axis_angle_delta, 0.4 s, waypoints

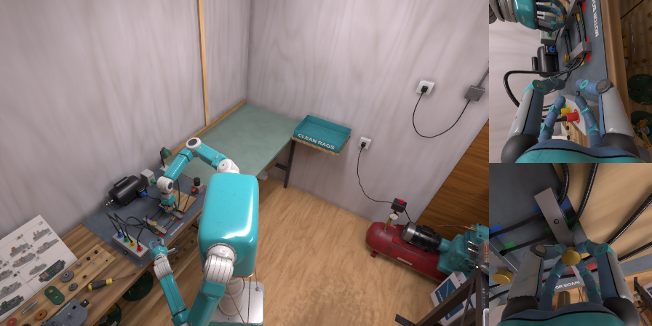R 388 -250 904, 0 0 -100, -99 11 0, 22, tips 0 -17 123, 19 0 122, 0 18 123, -17 0 122. L 385 16 945, 43 -84 -34, -79 -17 -59, 27, tips 0 20 123, 20 0 123, 0 -20 123, -20 0 123. Base. Camera -60 821 2226, 1 -76 -65, -100 -5 4

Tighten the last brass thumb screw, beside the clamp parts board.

right position: 0.0 0.0 0.1; rotation: 0.00 0.00 -1.00 50.9; gripper: 0.7; thumb: 0.0 1.6 -0.9; index: -2.2 0.0 -1.2; middle: 0.0 -2.3 -1.3; ring: 2.1 0.0 -1.2
left position: 0.0 0.0 0.0; gripper: 2.7; thumb: 0.0 0.0 0.0; index: 0.0 0.0 0.0; middle: 0.0 0.0 0.0; ring: 0.0 0.0 0.0
base: 0.0 0.0 0.0
